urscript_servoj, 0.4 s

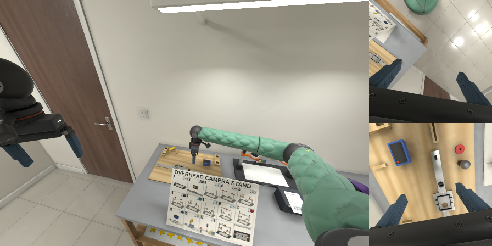R joints 59 52 -71 105 70 -89 -10, 740 -287 148, 0 0 -100, -86 50 0, 97. L joints 107 64 -82 136 -68 100 -106, 499 253 538, 0 0 -100, 0 100 0, 110. Torso joints 862. Base. Camera 150 -26 797, 83 -25 -50, -29 -96 0
servoj([1.0271, 0.9085, -1.2411, 1.8346, 1.2263, -1.5457, -0.1689]) # right
rq_move(31) # right
servoj([1.8703, 1.1239, -1.4317, 2.3789, -1.1866, 1.7534, -1.8421]) # left
rq_move(0) # left
set_torso([0.862])
set_base([0.000, 0.000, 0.0000])

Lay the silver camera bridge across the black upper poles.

servoj([0.9984, 0.7556, -1.2735, 1.7372, 1.1467, -1.5221, -0.1151]) # right
servoj([1.8707, 1.1248, -1.4311, 2.3801, -1.1859, 1.7530, -1.8415]) # left
set_base([0.000, 0.000, 0.0002])
